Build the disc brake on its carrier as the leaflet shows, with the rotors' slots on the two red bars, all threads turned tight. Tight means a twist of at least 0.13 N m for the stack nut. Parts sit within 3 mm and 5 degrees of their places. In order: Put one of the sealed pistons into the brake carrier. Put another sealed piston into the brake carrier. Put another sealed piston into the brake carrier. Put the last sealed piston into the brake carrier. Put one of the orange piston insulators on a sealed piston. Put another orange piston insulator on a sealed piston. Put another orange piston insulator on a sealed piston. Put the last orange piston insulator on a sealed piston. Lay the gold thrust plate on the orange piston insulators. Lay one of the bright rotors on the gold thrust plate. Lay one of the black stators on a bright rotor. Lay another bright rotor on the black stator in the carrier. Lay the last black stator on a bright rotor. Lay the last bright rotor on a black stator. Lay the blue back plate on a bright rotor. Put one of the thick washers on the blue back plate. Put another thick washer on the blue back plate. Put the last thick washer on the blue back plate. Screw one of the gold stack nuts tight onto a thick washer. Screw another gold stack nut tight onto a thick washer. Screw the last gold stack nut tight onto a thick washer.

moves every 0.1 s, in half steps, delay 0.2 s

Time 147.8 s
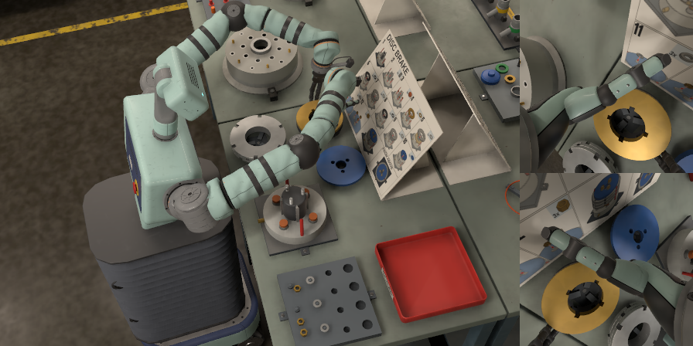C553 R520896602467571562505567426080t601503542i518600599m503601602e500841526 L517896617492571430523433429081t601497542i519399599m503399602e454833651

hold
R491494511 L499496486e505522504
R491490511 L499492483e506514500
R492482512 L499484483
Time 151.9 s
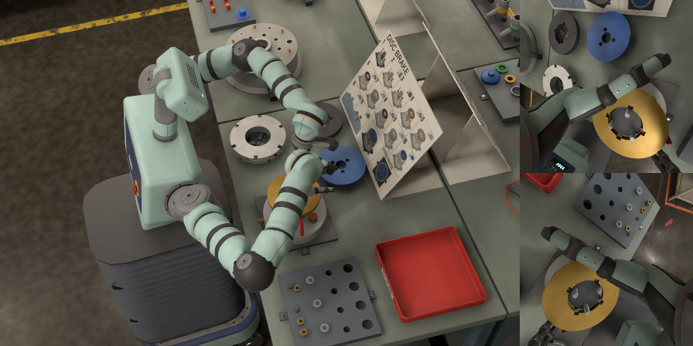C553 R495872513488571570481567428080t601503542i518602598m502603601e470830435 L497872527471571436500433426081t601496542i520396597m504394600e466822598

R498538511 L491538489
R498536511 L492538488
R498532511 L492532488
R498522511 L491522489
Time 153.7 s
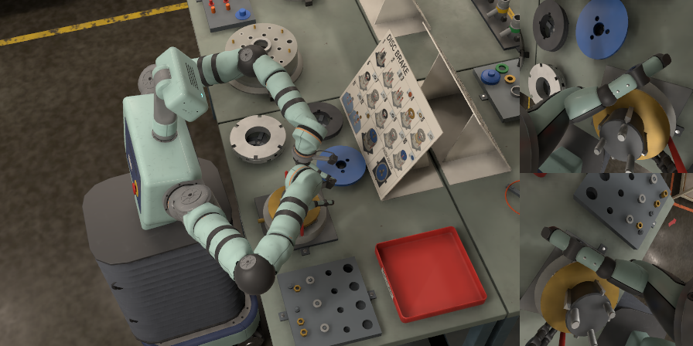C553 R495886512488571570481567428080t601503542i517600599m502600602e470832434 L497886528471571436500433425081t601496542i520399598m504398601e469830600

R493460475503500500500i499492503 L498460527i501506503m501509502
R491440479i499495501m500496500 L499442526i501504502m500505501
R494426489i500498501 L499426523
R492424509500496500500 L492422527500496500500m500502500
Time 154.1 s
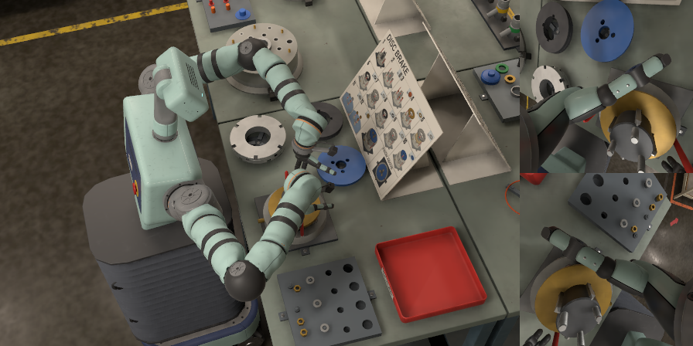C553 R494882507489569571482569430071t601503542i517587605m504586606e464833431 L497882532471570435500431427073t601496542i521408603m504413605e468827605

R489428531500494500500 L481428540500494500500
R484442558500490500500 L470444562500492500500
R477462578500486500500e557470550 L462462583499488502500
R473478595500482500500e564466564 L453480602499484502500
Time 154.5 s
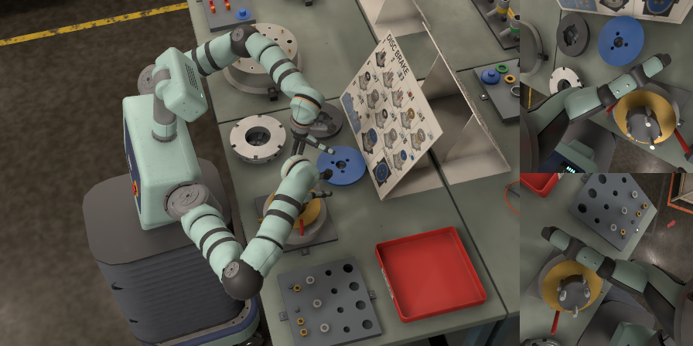C553 R493867508488569571483569430069t601503542i517585605m503584605e465830432 L496866539473570433502431427071t601496542i522411604m504415606e464819611

R471490607502482501500e569468576 L447492613502482501500
R468498610502482501500 L444498616502482501500
R469502608502480501500 L443502615502482501500
R470512604503480500500 L444514610502482501500
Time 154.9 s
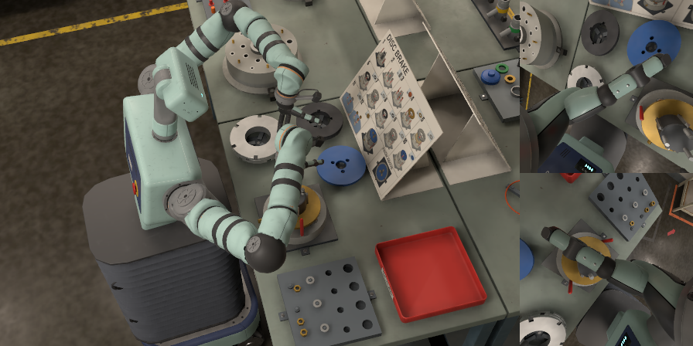C553 R488862525480570569491569428069t601503542i517585606m503584605e479823446 L489862556480569430509431429071t601496542i522411604m504415606e456815634

R471524600503482500500 L446526607502484501500
R473542598501484498500e545502603 L449542601502484501500e420524579
R475556592501486498500e540510601 L453556594502484501500e422530568
R477564584503486500500 L456564584502486501500e429534557
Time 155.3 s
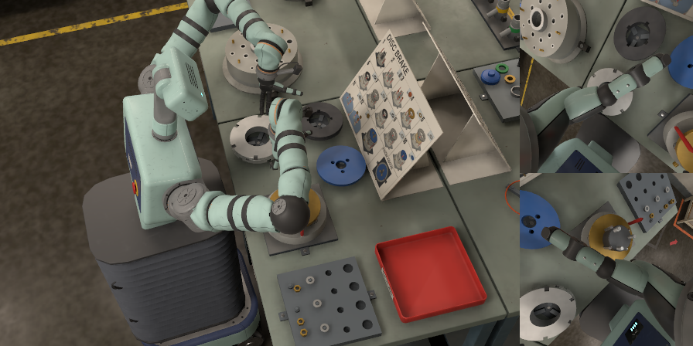C553 R481865551469570565502569427069t601503542i517585606m503584605e493820468 L476865584492569428520430431071t601496542i522411604m504415606e439818657

R481568574503488500500 L461568575503488503500
R484564558503490500500 L467564559503490503500
R487554542503494500500 L476552543502494501500
R492536522501496498500 L486534522502496501500
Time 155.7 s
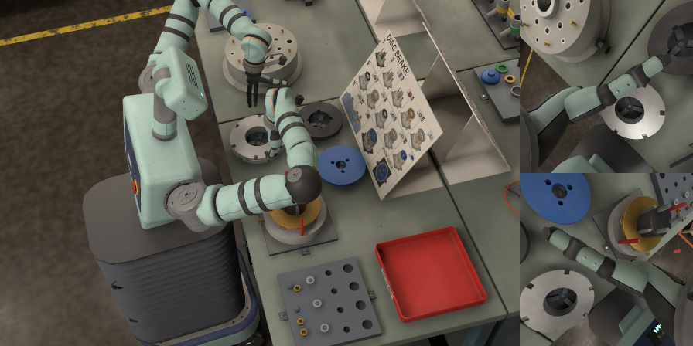C553 R477879570462570561510569428069t601503542i517585606m503584605e500824489 L468879603499569427528430434071t601496542i522411604m504415606e422825671

R496522507 L493520508
R497510500 L497508500
hold
L497498497
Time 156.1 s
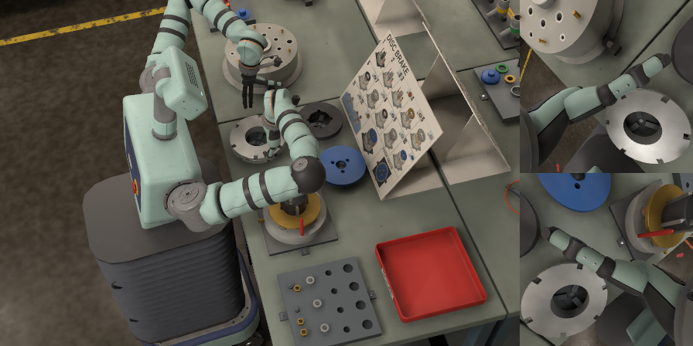C553 R475888577460570559513569429069t601503542i517585606m503584605e503829497 L464888610501569428531431435071t601496542i522411604m504415606e417829674

R498498499
hold
hold
hold
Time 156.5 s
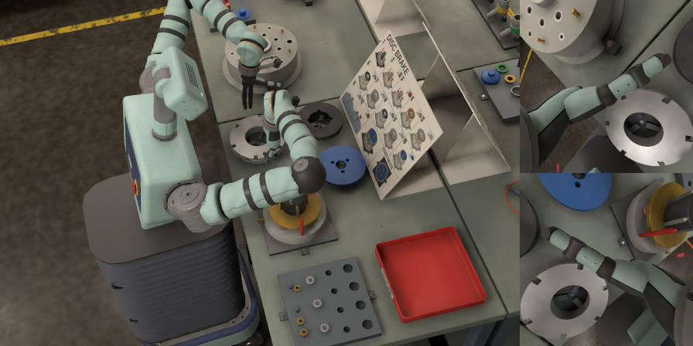C553 R475889577460569560513569429069t601503542i517585606m503584605e503829498 L464888610501569428531431434071t601497542i522411604m504415606e416829675

hold
hold
L500496497
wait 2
L500498497i498502501m499496500
Li497499499m499493499
Li497497499
Lm500496499
Lm500498500
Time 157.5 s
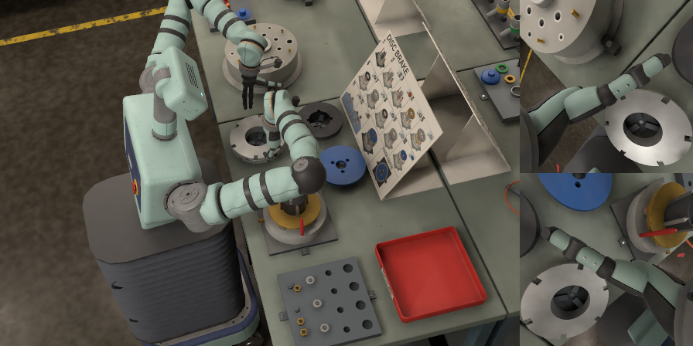C553 R475889577460569560513569429069t601503542i517585606m503584605e503829498 L464888610501569428531431434072t601496542i520413605m504412605e417829674

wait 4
Ri501504499m500506500
Ri501506498m500507500
Rm500507500
hold
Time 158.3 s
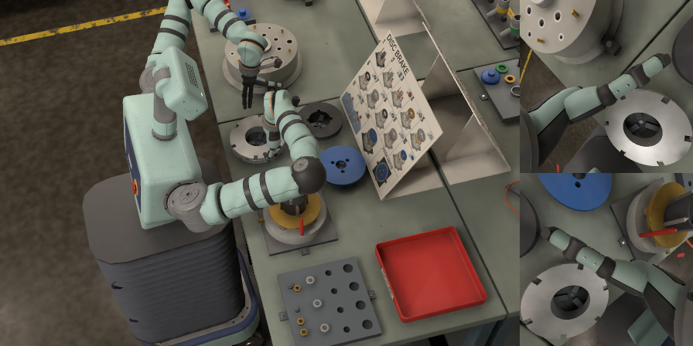C553 R475889577460569560513569429071t601503542i518587605m503587605e503829498 L464888610501569428531431434076t601497542i518409603m503408605e417829674

Ri500502499
hold
hold
hold
hold
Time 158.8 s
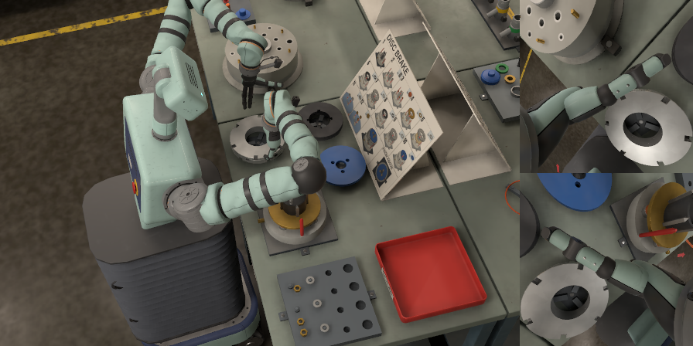C553 R475889577460569560513569429075t601503542i518590604m503592605e503829498 L464888610501569428531431434076t601496542i518409603m503408605e417829674

R498508499 L498508496
R496522502 L498520493
R495530503 L498528490
R496532505 L499532489
R496522505 L501522490
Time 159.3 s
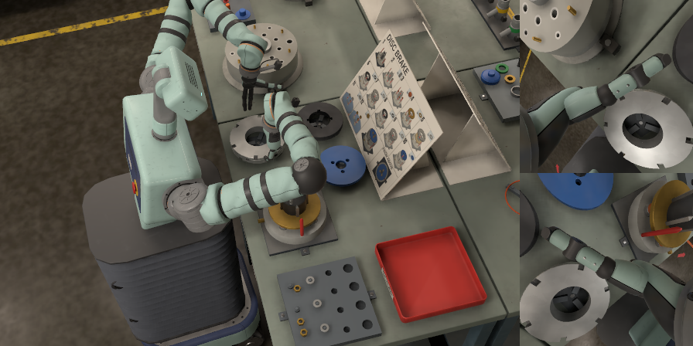C553 R475891577460569560513569429075t601503542i518589604m503592605e503830498 L464891609501569428531431434076t601496542i518409603m503408605e418830674

R495508506 L502508489
R494498510 L503498484
R493496515 L504496480
R491494519502500501500i501502499 L504494477
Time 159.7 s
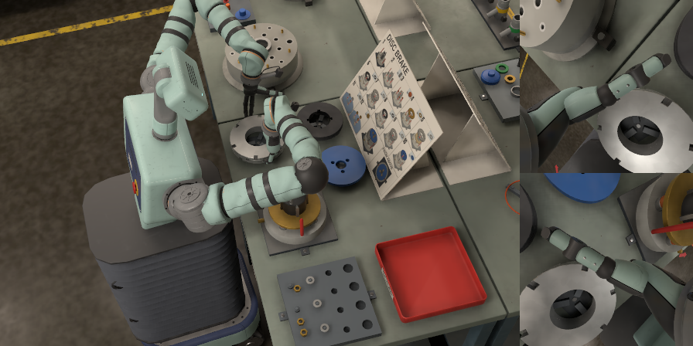C553 R474896579460569560513569429075t601503542i518590604m503592605e504833501 L465896607501569428531431434076t601496542i518409603m503408605e421832674

R490494521m500496500 L505494476i499506502m500505501
R490496521m501490502 L505496476497500497500i499513505m500511503
R491498519i501493503m501485503 L503496479m501516505
R493498515 L503496481m501518506
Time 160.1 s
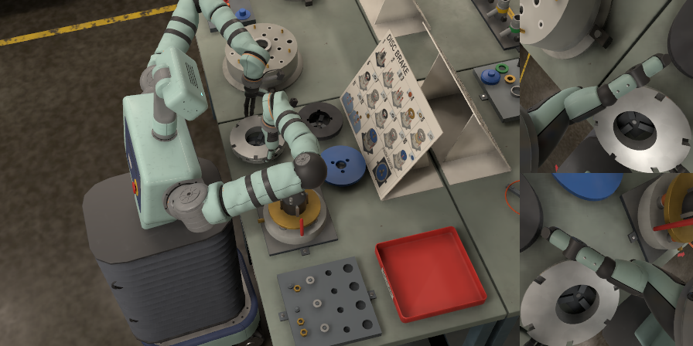C553 R473896582460570558513568428080t601503542i518599600m503600602e504833505 L466896604501570429531432433081t601496542i518400599m503399602e425832673

hold
hold
R492496512
R492492512 L502494483
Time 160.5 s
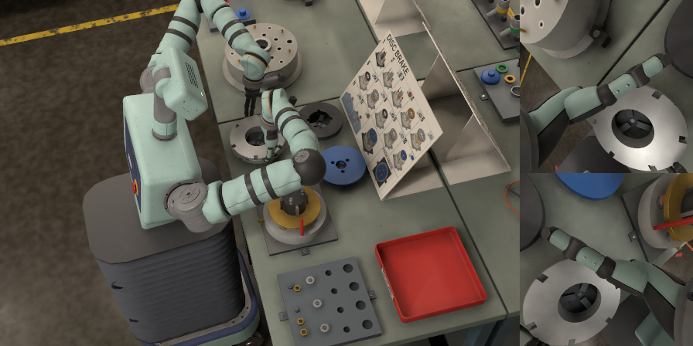C553 R473896583460571557514567427080t601503542i518601598m503603601e503833506 L466895604501571430531433433081t601496542i518397598m503396601e426832672

R494486513 L502486483
R494476513 L502476483e501492496
R493462508 L503462479e502482491
R494450500507498501500 L505450473495498496500
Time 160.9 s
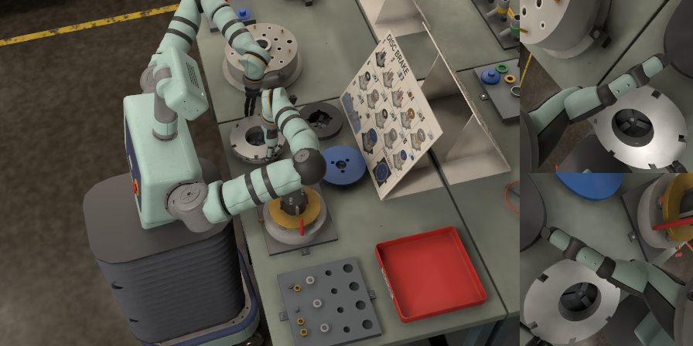C553 R473894583460571557513567427080t601503542i519603597m504604600e503832506 L466894603501571430531433433081t601496542i518396597m503395601e426831672

R501438487507496501500 L509440460494496498500
R508432475507496501500 L515434447494496498500
R516430461506494502500 L521430431494494498500
R522430447507492504500 L526430419494492498500
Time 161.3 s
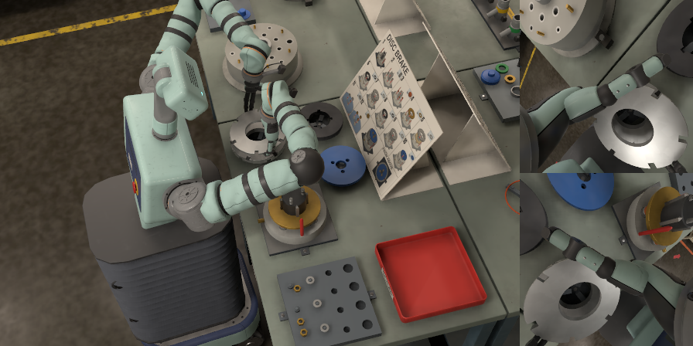C553 R474884580459571557515567427080t601503542i519603597m504605600e502827502 L467883600502571430533433433081t601496542i518396597m503395601e426826670

R523434437509492502500 L528434410493492496500
R524440433507490501500 L527440405493490496500
R524450430506490502500 L529450400493490496500
R526462427506490502500 L531462397494488495500e556476429
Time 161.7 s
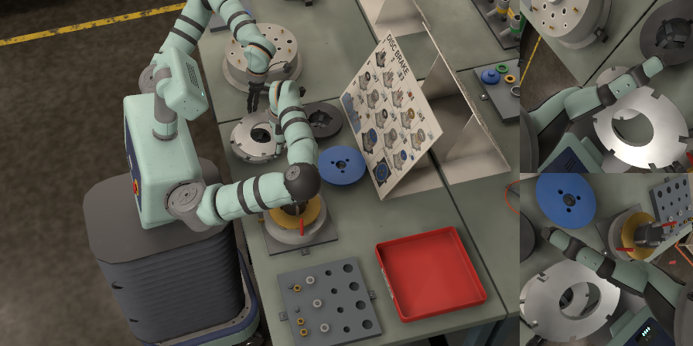C553 R480870565456571555519567429080t601503542i519603597m504605600e499821487 L473870585506572430536434435081t601496542i518396597m503395601e436820661

R529476421504488501500m500480506e475500425 L532476393494488495500
R528486419503488503500e472504428 L532484390491488495500
R530492417505488504500e471512430 L535490390491488495500
R530496417506488502500e470516434 L535494390492488493500
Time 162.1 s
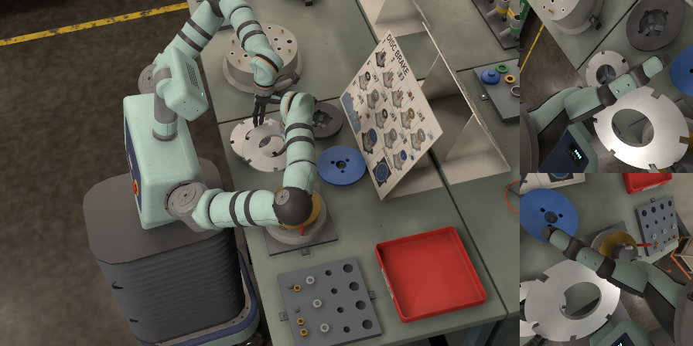C553 R488864546452571551525567430080t601503542i519604597m504606600e493819470 L479864565511572432542434437081t601496542i518396597m503395601e447814645

R527496417504488501500 L535494390492488493500
R523494422503488503500 L532494396494488495500
R518496434503490503500 L529494409492488493500
R512496450503492503500 L526494424492490493500
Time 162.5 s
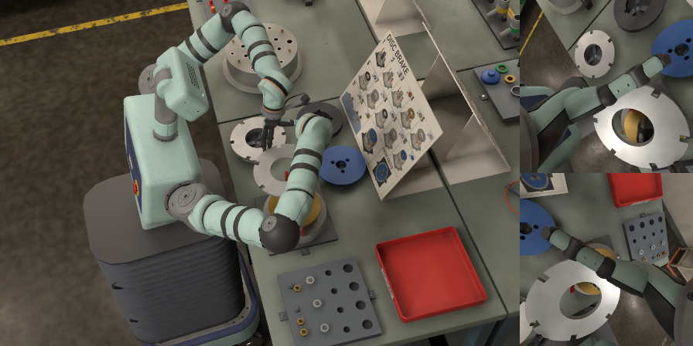C553 R497864526447571547531568433080t601503542i519604597m504606600e485821454 L486864543517572433547434441081t601497542i518396597m503395601e457813626

R505496470 L519492445
R499494486505496504500 L513494464492496493500
R490494499 L508494478
hold
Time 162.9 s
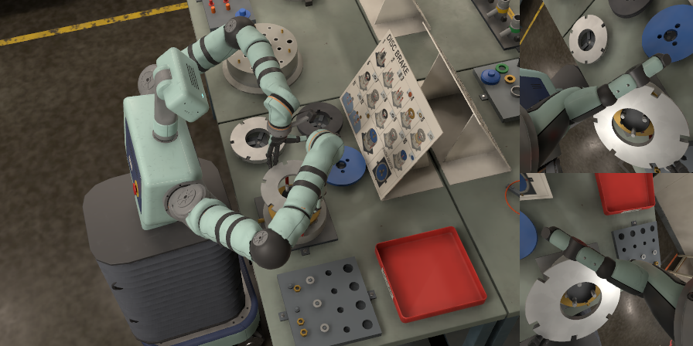C553 R502864513445571545534568435080t601503542i519604597m504606599e479823446 L489864530520572434549434443081t601496542i518396597m503395601e461814611

hold
R486496509
hold
hold
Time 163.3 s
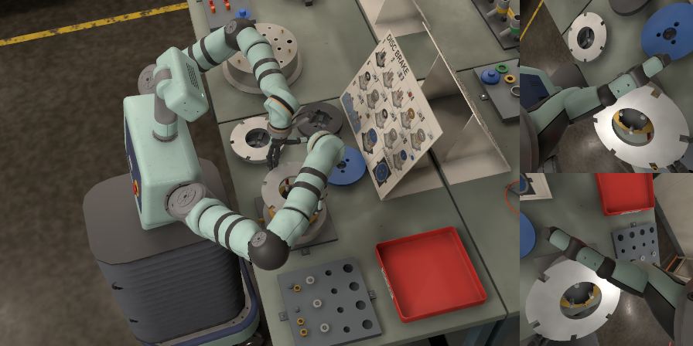C553 R502864512445571544535568435080t601503542i519604597m504606600e479824445 L490864529521572434550434444081t601496542i518396597m503395601e461814610

hold
hold
R485502514503502505500 L505502494493500496500
R485510514502502507500 L507510495491500498500
R487520515501502508500 L507518495490500499500
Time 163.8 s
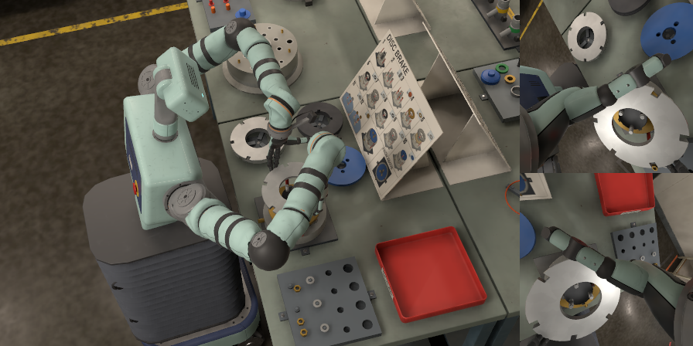C553 R502864512445571544535568435080t601503542i519604597m504606600e479824445 L490864529521572434550433444081t601497542i518396597m503395601e461814610

R487524515501502508500 L507522495492502501500
R485522514 L505520494
R485518511 L505516491
R485518511 L504518490
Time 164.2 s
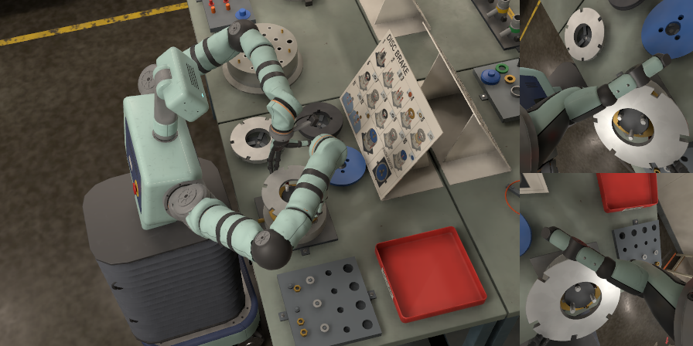C553 R502869513443570543532567433080t601503542i519604596m504606599e480825446 L490868530518571432551434445081t601496542i518396597m503395601e463817612

R485524511 L504522490
R485530511 L505528491
R487534512 L505532491
R487532512 L505532491
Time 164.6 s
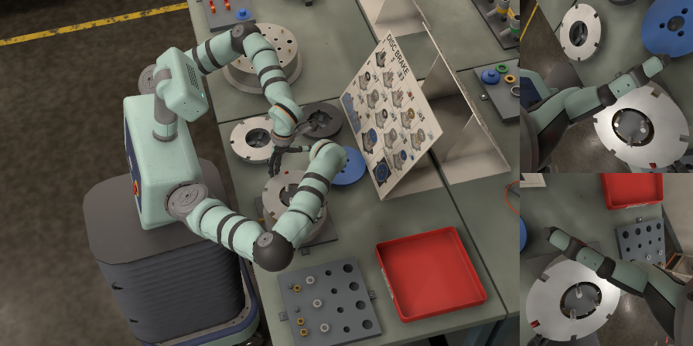C553 R502874513443570543532567433080t601503542i519604596m504606599e481827446 L490874530518571432551434445081t601496542i518396597m503395601e465820612

R485528511 L505526491
R485518511 L505516491
R485508511 L504506490
R485502511 L504500490
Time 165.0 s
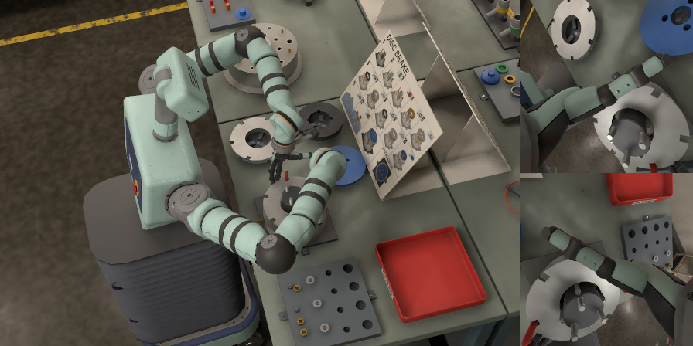C553 R502882513443570543532567433080t601503542i519604596m504606599e482829445 L490882530518571432551434445081t601496542i518396597m503395601e467824612

hold
hold
hold
hold
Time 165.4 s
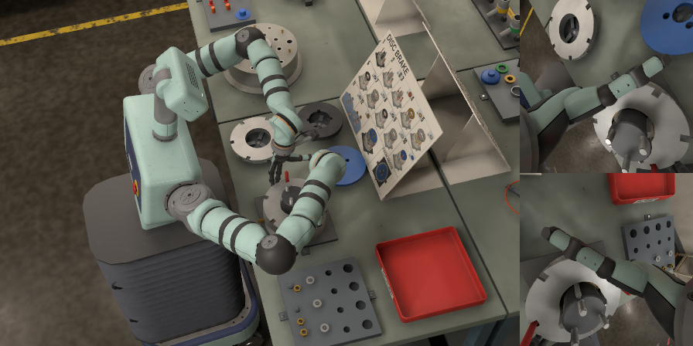C553 R502884513444570543532567433080t601503542i519604597m504606600e482830445 L490884530518571432551434445081t601496542i518396597m503395601e467825612

R489498506 L502496494
R493498502 L500496497494498492500
R497496495506502502500 L495494503
R501492487507502501500 L489490512495498493500
R504480483506500500500i500493504 L484480518498500493500
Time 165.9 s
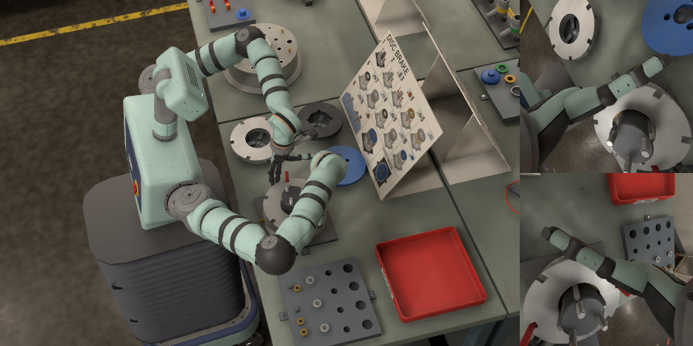C553 R502884512443570543532567433080t601503542i519601599m504602601e482830445 L489884531519571432550433445081t601496542i518400599m503399602e467825613

R508466478504500498500m501489503 L482466521m500511503
R510448482i501498501m500494501 L482448521500500497500i500506502m500506501
R508434491e492480503 L489434522
R506430511502502501500 L498430530
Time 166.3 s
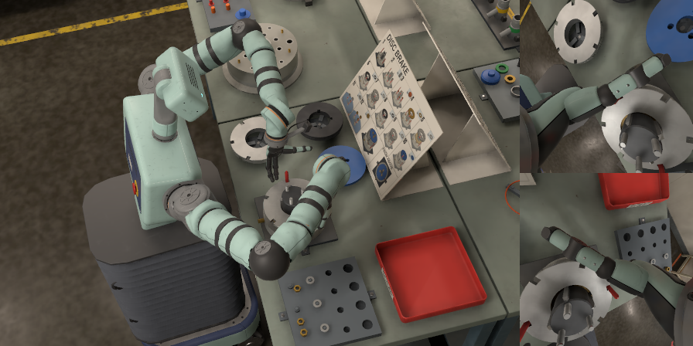C553 R505879508444570546533569435074t601503542i519593603m504587606e479830442 L486879535521570431548431445069t601496542i517415605m504414607e465822618

R507432535m500499500 L507432541500502500500
R510448562500504500500 L516448561500504500500
R513464583500506500500 L524464579500506500500
R516482601500506500500 L528482596500506500500
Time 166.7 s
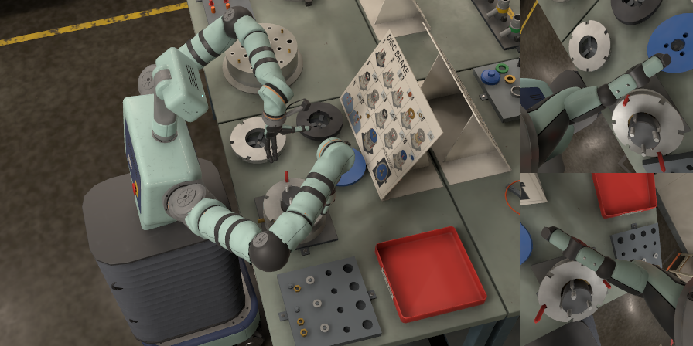C553 R507865512445569547532569435072t601503542i520592603m504585606e479825445 L487864542521569431547431445068t601497542i517416606m504416607e460815623

R518494611500506500500 L532494607500506500500
R518502614501508498500 L533502608500508500500
R516508612501508498500 L532508607500508500500
R516518609501508498500 L530518603501506498500e475512547
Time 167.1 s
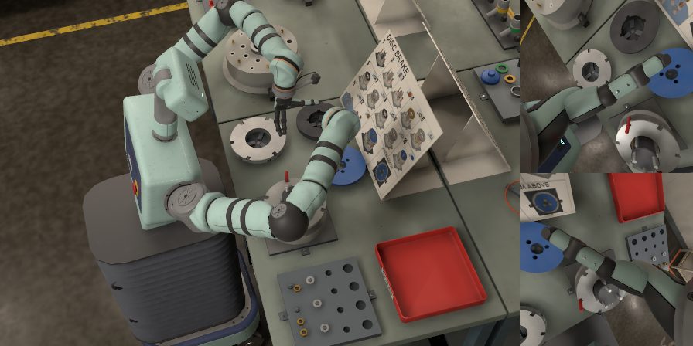C553 R512862534447569549528569433072t601503542i520592603m504585606e490822461 L494861564517569430545431443068t601496542i517416606m504416607e454815637

R517528608501508498500 L530528603503506500500
R517538605501508498500 L530538600503506500500
R519546604501508498500 L529546597501506498500
R519550604503508500500 L529548597501506498500
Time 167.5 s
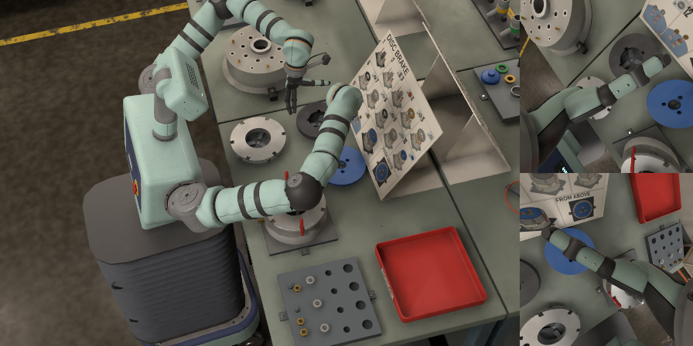C553 R516867559449569551525569432072t601503542i520592603m504585606e499823483 L502867587513569429541431441068t601496542i517416606m504416607e448818649

R518552601503508497500 L528550596501506498500
R516552594503508497500 L526552589501506498500
R513552586501506498500 L524550582501504498500
R512548569501506498500 L519546564503504500500
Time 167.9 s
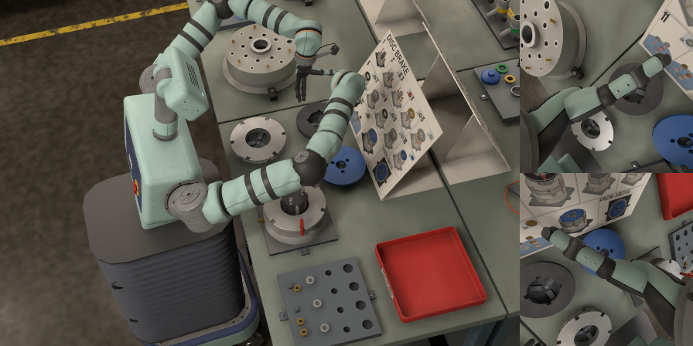C553 R521879582452569554521569431072t601503542i520592603m504585606e503831505 L509878608510569428538431439068t601497542i517416606m504416607e446825656

R510540549 L514538544
R506530527 L509528523
R501520508 L502518510501500498500
R498508499501502498500
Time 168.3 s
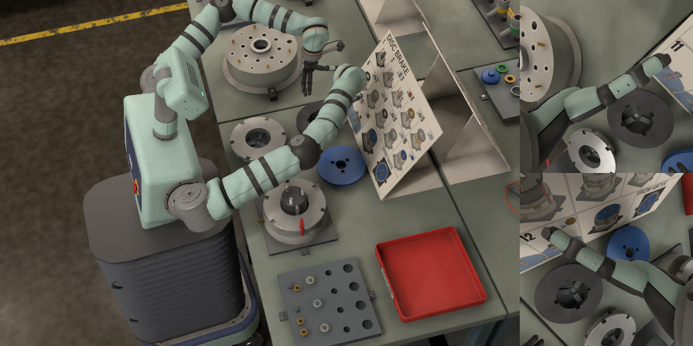C553 R524889596453569555519569430072t601503542i520592603m504585606e501839523 L513889622508569428537431438068t601496542i517416606m504416607e446831659

hold
L498498496500500500500
hold
hold
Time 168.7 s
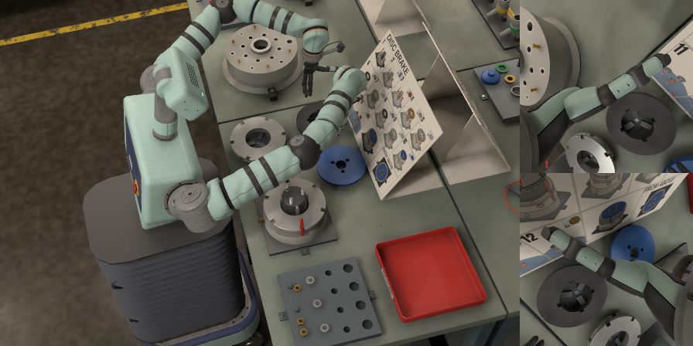C553 R524891597454569556519569430072t601503542i520592603m504585606e500841525 L513890623508569428536431437068t601496542i517416606m504416607e446832659

hold
L497496497
hold
L497496497
R497498495 L497496497
hold
L497496497
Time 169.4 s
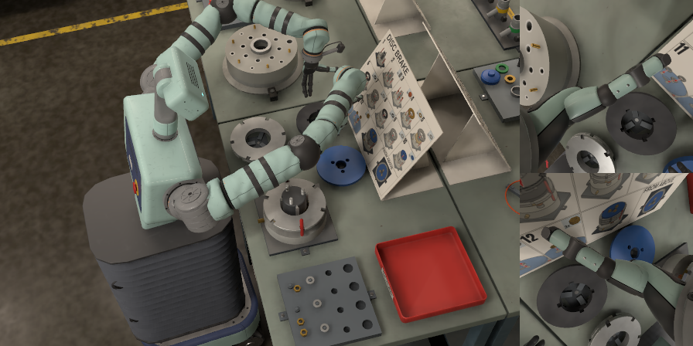C553 R524891597454569556519569430072t601503542i520592603m504585606e500841525 L513890623508569428536431437068t601496542i517416606m504416607e446833659

hold
Li500497499m500496499
Li500494498m500493498
Li501493498m500492498
hold
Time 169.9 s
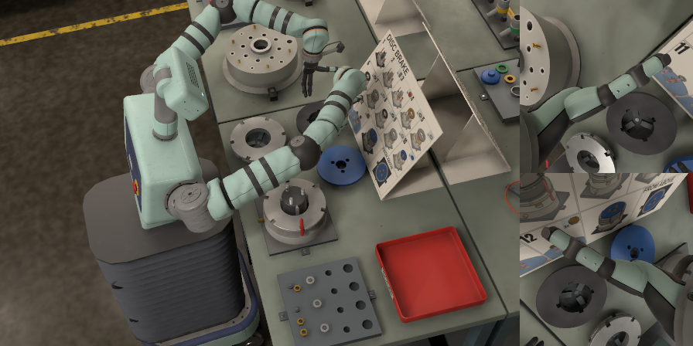C553 R524891597454569556519569430072t601503542i520592603m504585606e500841524 L513890623508569428536431437069t601496542i517415605m504414607e446832660

hold
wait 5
Ri498499500m500505500
Ri498500500m500507499
hold
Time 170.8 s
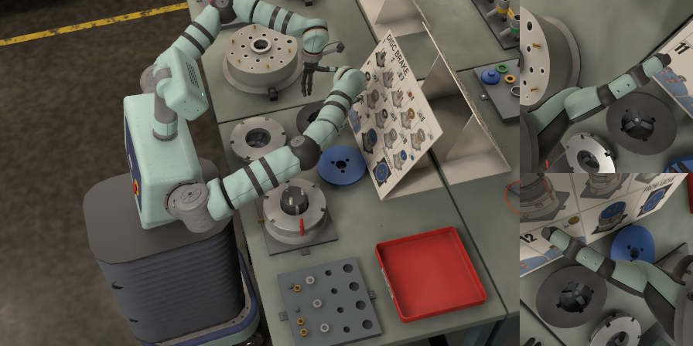C553 R524891597454569556519569430072t601503542i520592603m504585606e500841524 L513890623508569428536431437076t601496542i518409603m504408605e446832660

Rm500504499
hold
hold
hold
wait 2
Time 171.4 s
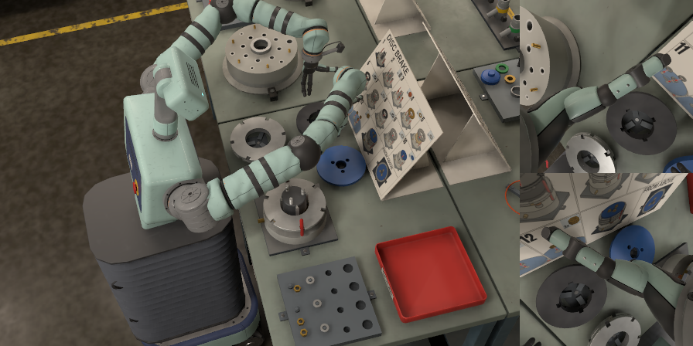C553 R524891597454569556519569430076t601503542i518592603m504592605e500841524 L513890623508569428536431437076t601496542i518409603m504408605e446832660

R496508499 L500508494
R494520500501500498500 L499520492
R493528502 L501530490
R495530503 L502532489
R493522505 L501522490
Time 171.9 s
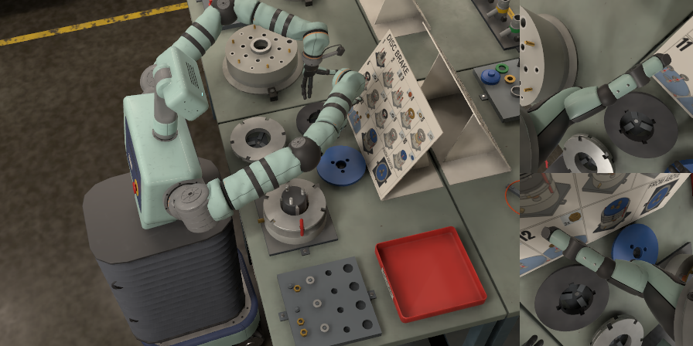C553 R523894597454569556519569431076t601503542i518592603m504593605e501842524 L513894622508569428536431437076t601496542i518409603m504408605e447834660

R493510505 L501506490
R492500509 L502498486
R491496513 L504496480
R488494516 L506494478
